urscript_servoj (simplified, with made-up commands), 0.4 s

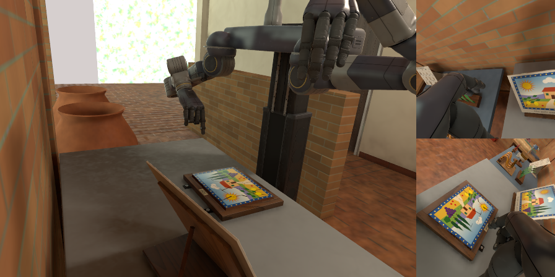R joints 77 64 -84 138 94 -79 -28, 251 -122 183, 1 0 -100, 6 100 0, 71, tips 15 -12 123, 15 106 124, 6 43 74, -10 40 66, -22 39 60. L joints 81 103 -43 98 81 -109 44, 402 410 443, 0 0 -100, -87 -50 0, 96, tips 15 12 123, 21 -106 124, 4 -106 125, -13 -107 122, -28 -104 102. Torso joints 582. Base. Camera 829 689 475, -59 -74 -32, -79 61 6
right: servoj([1.3464, 1.1254, -1.4698, 2.4056, 1.6368, -1.3870, -0.4937])
right: rq_move(65)
right: set_thumb([0.015, -0.012, 0.123])
right: set_index([0.015, 0.106, 0.124])
right: set_middle([0.006, 0.043, 0.074])
right: set_ring([-0.010, 0.040, 0.066])
right: set_little([-0.022, 0.039, 0.060])
left: servoj([1.4177, 1.7932, -0.7499, 1.7163, 1.4158, -1.9087, 0.7736])
left: rq_move(0)
left: set_thumb([0.015, 0.012, 0.123])
left: set_index([0.021, -0.106, 0.124])
left: set_middle([0.004, -0.106, 0.125])
left: set_ring([-0.013, -0.107, 0.122])
left: set_little([-0.028, -0.104, 0.102])
set_torso([0.582])
set_base([0.000, 0.000, 0.0000])

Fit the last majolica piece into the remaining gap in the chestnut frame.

halt
